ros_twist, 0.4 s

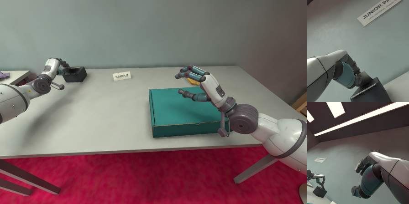R 651 -159 215, 68 69 -27, 18 19 96, 50, tips 21 23 153, 30 93 154, 6 94 154. L 1049 509 122, 87 -3 -49, -49 2 -87, 0, tips 22 -50 152, 29 -66 154, 6 -66 154. Base. Head -5 42. Camera 247 -7 490, 74 -7 -67, -9 -100 0

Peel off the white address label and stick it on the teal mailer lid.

right_twist: {linear: {x: 0.000, y: 0.000, z: 0.000}, angular: {x: 0.00, y: 0.00, z: 0.00}}
right_gripper: {position: 0.051}
right_thumb: {thumb_x: 0.000, thumb_y: 0.000, thumb_z: 0.000}
right_index: {index_x: 0.000, index_y: 0.000, index_z: 0.000}
right_middle: {middle_x: 0.000, middle_y: 0.000, middle_z: 0.000}
left_twist: {linear: {x: 0.011, y: 0.000, z: 0.021}, angular: {x: 0.00, y: 0.00, z: 0.00}}
left_gripper: {position: 0.000}
left_thumb: {thumb_x: 0.000, thumb_y: 0.000, thumb_z: 0.000}
left_index: {index_x: 0.000, index_y: 0.000, index_z: 0.000}
left_middle: {middle_x: 0.000, middle_y: 0.000, middle_z: 0.000}
cmd_vel: {linear: {x: 0.000, y: 0.000}, angular: {z: 0.000}}
head: {pan: 0.00, tilt: 0.00}
